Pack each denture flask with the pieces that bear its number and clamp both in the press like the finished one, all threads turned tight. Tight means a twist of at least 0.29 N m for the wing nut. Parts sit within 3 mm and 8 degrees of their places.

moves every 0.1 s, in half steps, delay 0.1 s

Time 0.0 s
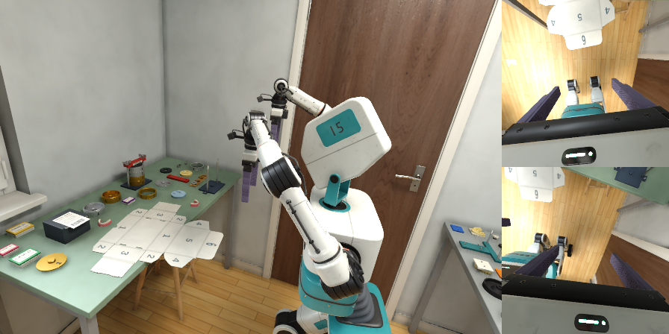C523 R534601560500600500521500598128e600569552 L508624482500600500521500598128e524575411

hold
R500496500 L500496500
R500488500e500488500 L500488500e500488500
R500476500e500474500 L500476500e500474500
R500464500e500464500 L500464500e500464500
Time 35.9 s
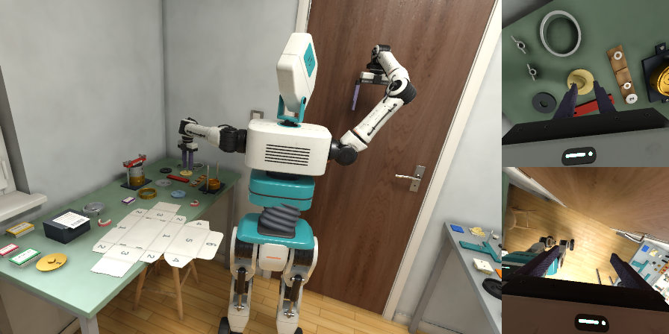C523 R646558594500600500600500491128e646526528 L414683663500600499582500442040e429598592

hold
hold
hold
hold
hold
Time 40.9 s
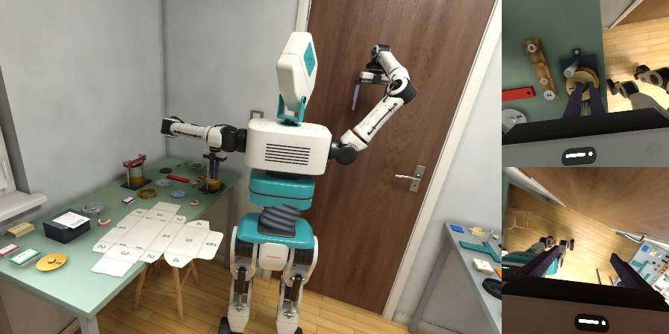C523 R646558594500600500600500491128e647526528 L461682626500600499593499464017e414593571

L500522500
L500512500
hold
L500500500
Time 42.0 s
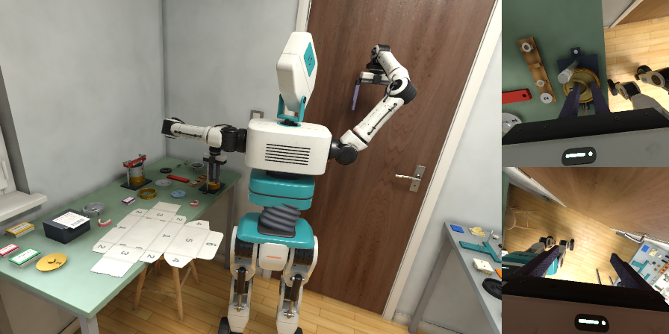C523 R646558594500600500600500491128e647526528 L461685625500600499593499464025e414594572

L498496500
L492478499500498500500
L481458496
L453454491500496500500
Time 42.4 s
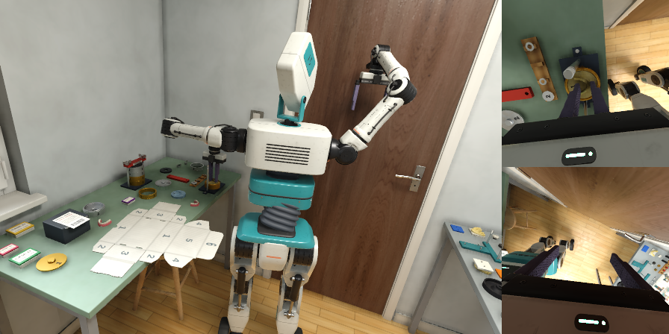C523 R646558594500600500600500491128e647526528 L459681625501600499593499465025e413593569

L424462488500494502500
L408476483500494500500
L402484482500494500500
L399490478500494500500
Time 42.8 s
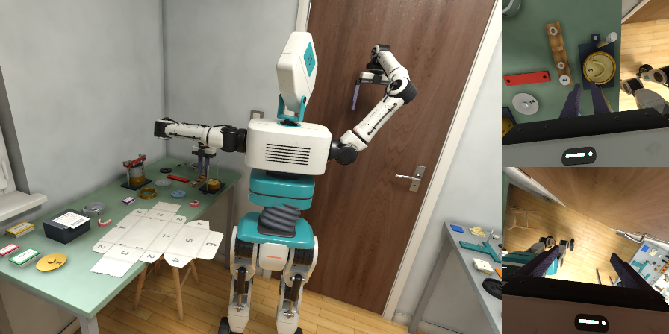C523 R646558594500600500600500491128e647526528 L440674622501600500595499469025e408592555

L401494478500494502500
L403498476500492502500e493506448
L403502474500492500500e497508452
L403502472500494500500e500504458
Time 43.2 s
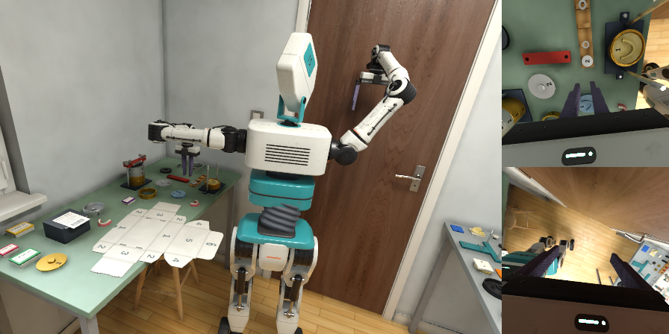C523 R646558594500600500600500491128e646527528 L418674616501600500597499474025e407593543

L402502470500494502500e500502464
L404506466500494502500e501504470
L406506465500494502500e501504472
L406508463500494502500e500502478
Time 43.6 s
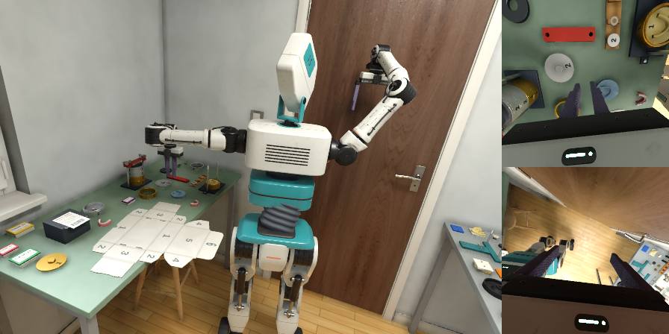C523 R646558594500600500600500491128e646526528 L397675609501600500598499478025e407594536

L407508459500494502500e500502482
L409508455500492502500e500502484
L411510453500492502500e501502488
L414512447500494500500e501502490
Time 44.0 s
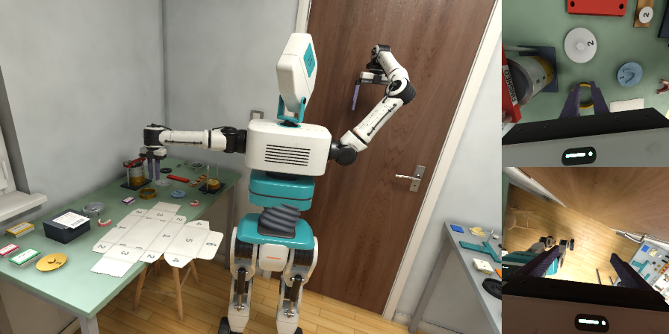C523 R646558594500600500600500491128e646526528 L377677599500600500599500484025e407594532

L420512444500494500500e501502490
L430512441500494502500
L442512442500494502500
L459510450
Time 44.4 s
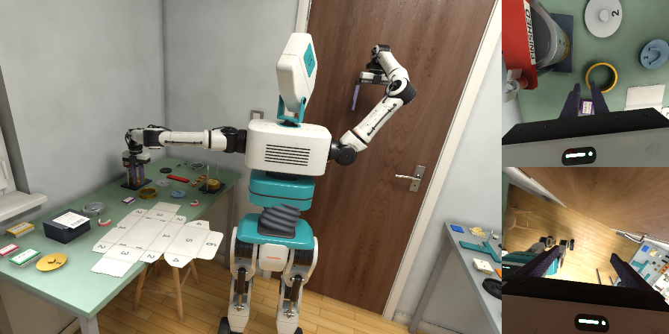C523 R646558594500600500600500491128e646526528 L361679586501600500599499488025e407594529

L474506464500498502500
L488502483
hold
hold
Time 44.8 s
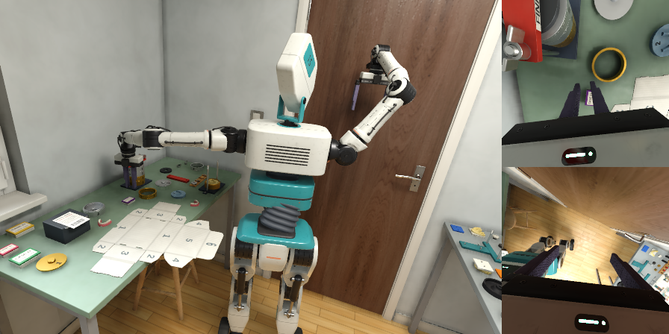C523 R646558594500600500600500491128e646526528 L358680581500600500599500489025e407594528

hold
L500500500
B496500502
B485500507
B470500514
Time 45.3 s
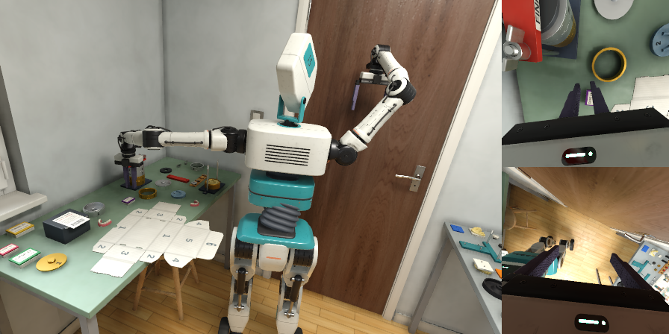C523 R646559593500600500600500492128e646526526 L357680578500600500599500490025e407594524

B456499520
B448499524
L500500496 B445499526
R500500502 L500500500 B448499525
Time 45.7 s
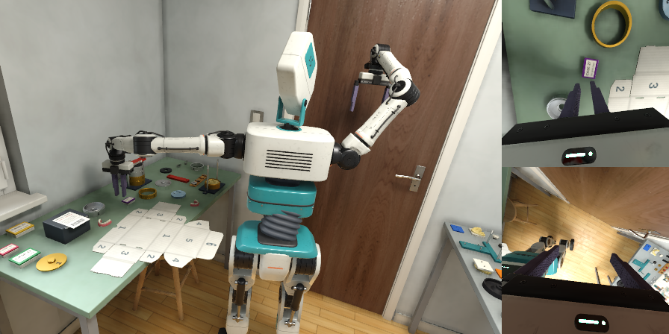C523 R639558578500600500600500499128e644526512 L352680542500600500600500497025e406594493

B456499521
B469499515
L501500506498500500500 B484499507
R501504506
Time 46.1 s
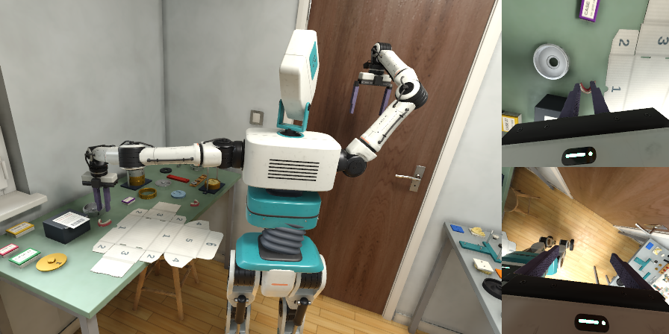C523 R635558567500600501600500504128e643526502 L351680518500600501600500502025e407594472

hold
hold
hold
hold
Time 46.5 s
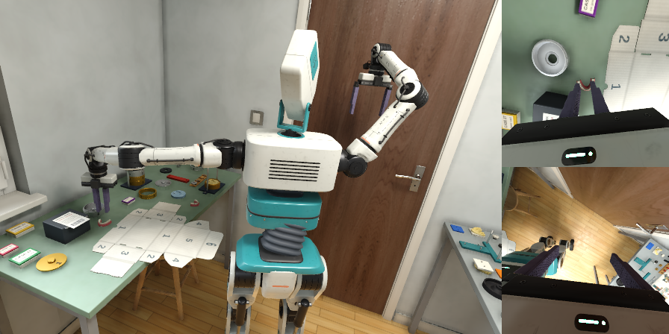C523 R635558568500600500600500503128e644526502 L351680520500600500600500501025e406594473

hold
hold
hold
hold
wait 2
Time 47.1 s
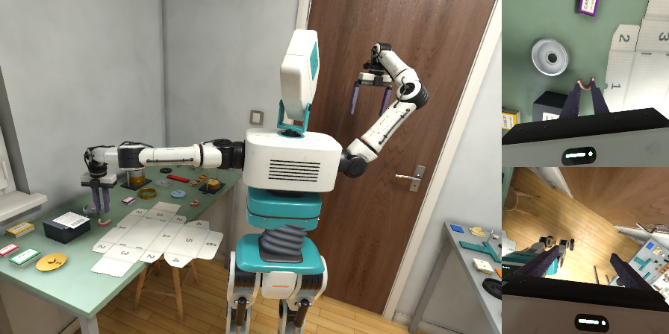C523 R635558568500600500600500504128e644526502 L351680520500600500600500501025e406594473

hold
hold
L500500502
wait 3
L502506496500500500540
L503514494
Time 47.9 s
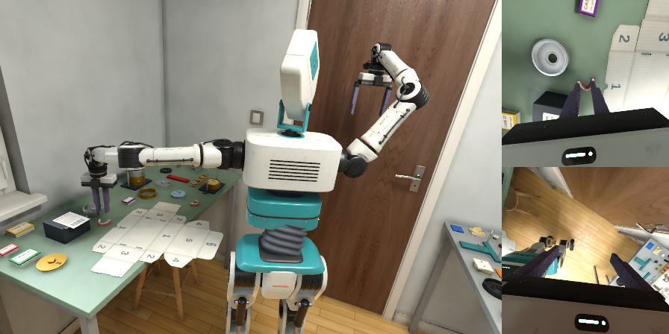C523 R635558568500600500600500504128e644526502 L351681520500600500600500501025e406594473

L501522494500498500500
L502526496
L502526498500498500500
L500528500
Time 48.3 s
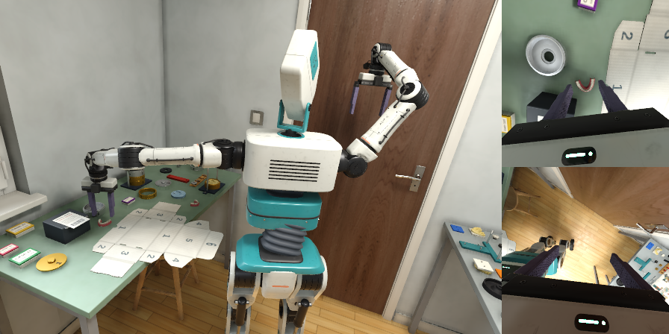C523 R635558568500600500600500504128e644526502 L351686519500600500600500503065e406595473

L500528500500498500500
L500526500
L500524500
L500520500
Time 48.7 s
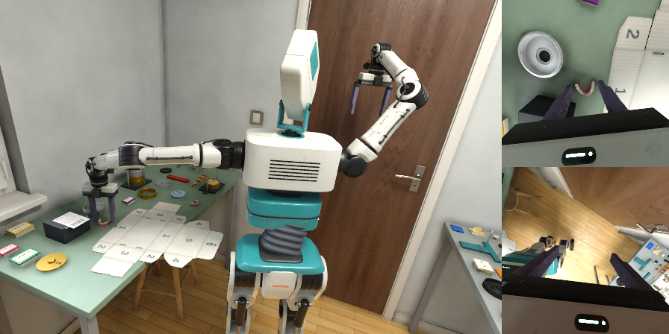C523 R635558568500600500600500504128e644526502 L351693518500600500600500504065e406595476

L500512500
hold
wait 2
L500500500500500500486
hold
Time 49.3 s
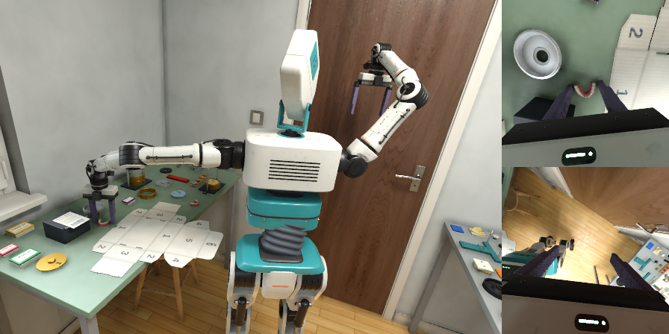C523 R635558568500600500600500504128e644526502 L351694518500600500600500504065e405595477

hold
hold
hold
hold
L500488500500500500493
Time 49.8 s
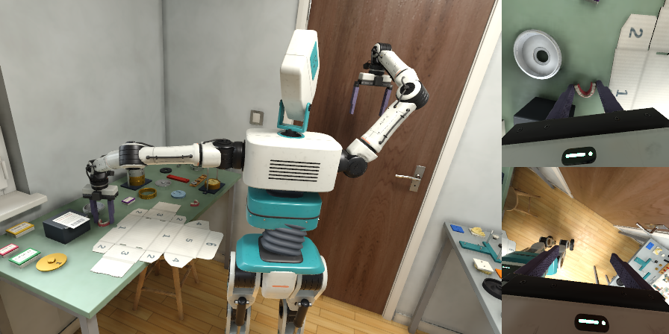C523 R635558568500600500600500504128e644526502 L351694518500600500600500504056e405595477

L500466500500498500504
L507442505500494500500
L516420514500486500500
L530416533500480498500
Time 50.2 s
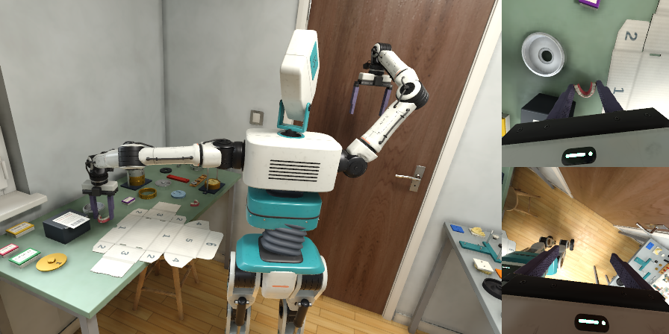C523 R635558568500600500600500504128e644526502 L352684519499600500600501507056e407594471

L546428552500476498500
L559446566500476498500e499502506
L566460576500476500500
L567472580500476500500
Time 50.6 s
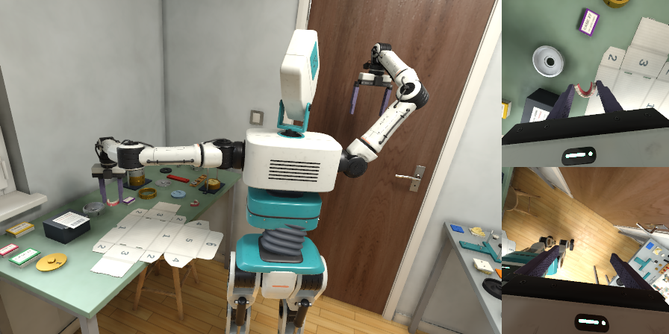C523 R635558568500600500600500504128e644526502 L363670531500600500597500524056e407593472

L567482582500476498500
L569490585500476498500
L569494585500476498500
L567498584500476498500
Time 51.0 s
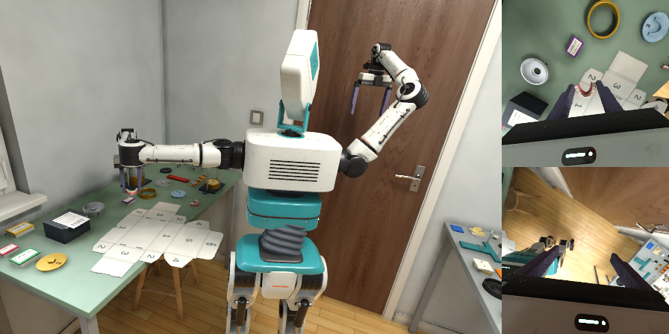C523 R635558568500600500600500504128e644526502 L377666550499600499591501542056e405592482

L565500584500476500500
L565504586502476500500
L565506586502476500500
L565508586500476500500
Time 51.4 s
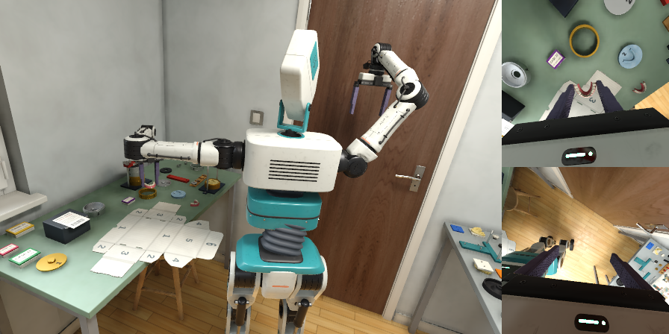C523 R635558568500600500600500504128e644526502 L392666568500600500582501558056e404592497

L565510586500476500500
L565512586502476500500e514498579
L563512584502476500500e521498582
L563512584502476500500e527500584
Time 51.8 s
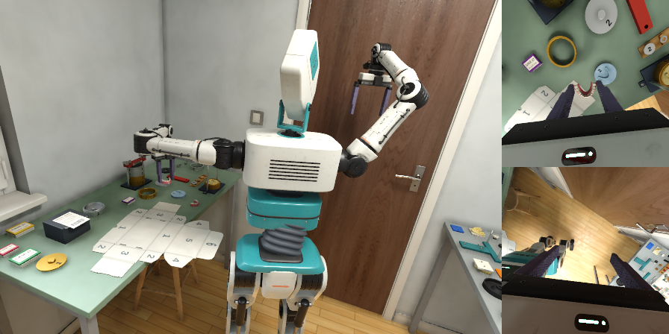C523 R635558568500600500600500504128e644526502 L406668588500600499570501572056e408592516

L565514584500476500500e535504583
L567514584502478500500e539502584
L569518581502478500500e546504580
L571516579502476500500e552512577
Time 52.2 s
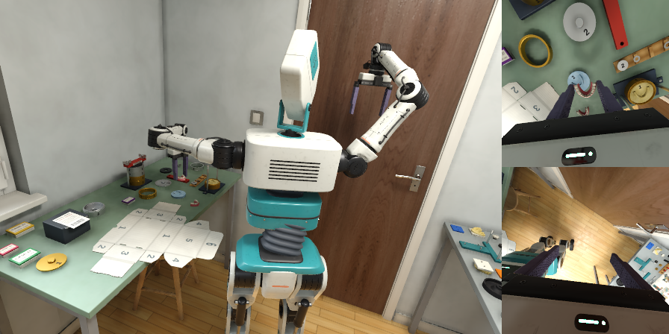C523 R635558568500600500600500504128e643527502 L421672606500600499556500583056e417593535

L574520577500476500500e562514578
L576522571500478502500
L581520566502480502500
L586520551502486500500
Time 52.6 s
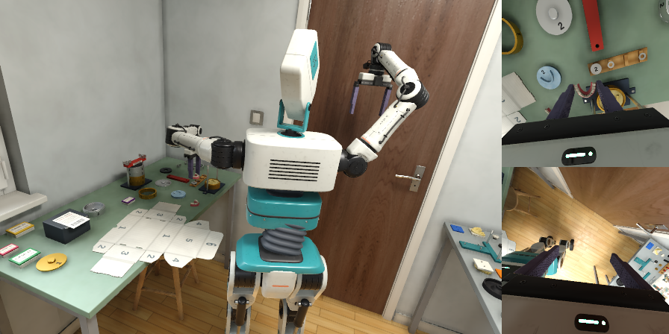C523 R635558568500600500600500504128e644526502 L437676622500600499540501592056e431597551

L586516531
L574512513
L554508500
L532504495
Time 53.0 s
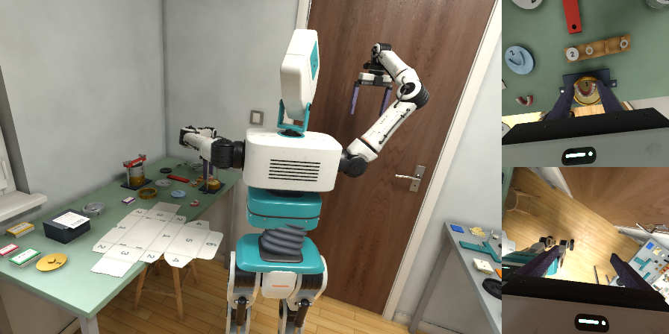C523 R635558568500600500600500504128e644526502 L455680628500600499536501593056e439599556

L512502497
L502500498
hold
hold
